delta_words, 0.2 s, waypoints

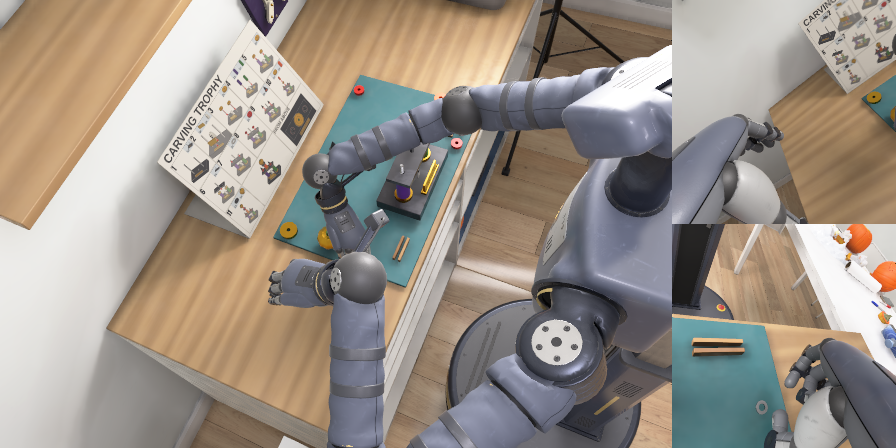R -118 1265 584, 0 100 0, 43 0 -90, 14, tips 17 27 107, 17 67 108, 6 44 74, -10 40 66, -22 39 60. L -160 952 362, 0 100 0, 91 0 -42, 96, tips 15 12 123, 21 -106 124, 4 -106 125, -13 -107 122, -28 -104 102. Base. Camera 2114, -12 88 45, 99 13 0

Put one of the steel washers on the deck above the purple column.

R down 12 near 1 open 1t500500500i500500500m500500500r500500500l500500500 L right 0 B500500500
